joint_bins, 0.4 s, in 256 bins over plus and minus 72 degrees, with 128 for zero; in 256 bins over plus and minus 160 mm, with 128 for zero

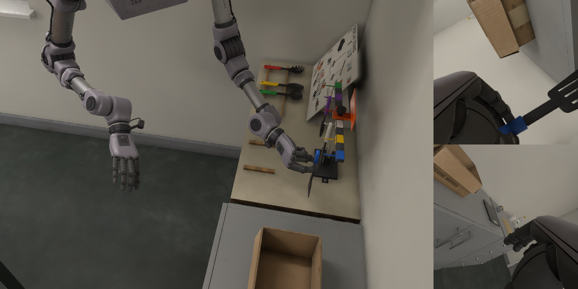R joints -30 15 125 155 42 -162, 368 -283 223, 34 -40 -85, 94 4 35, 96, tips 15 -12 123, 26 105 124, 5 106 125, -16 106 122, -40 102 103. L joints 8 3 58 -149 -17 71, 605 266 194, 67 72 -18, -73 68 1, 11, tips 15 -34 124, 22 -60 125, 5 -60 125, -12 -43 55, -28 -40 51. Torso joints 685. Base. Camera 1154 -419 1148, -60 35 -72, 51 86 -1

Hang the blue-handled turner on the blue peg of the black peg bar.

128 128 128 128 128 128 255 128 128 128 128 128 128 128 128 128 128 128 128 128 128 128 129 131 129 123 134 134 1 128 128 128 128 128 128 128 128 128 128 128 128 128 128 128 128 128 128 128
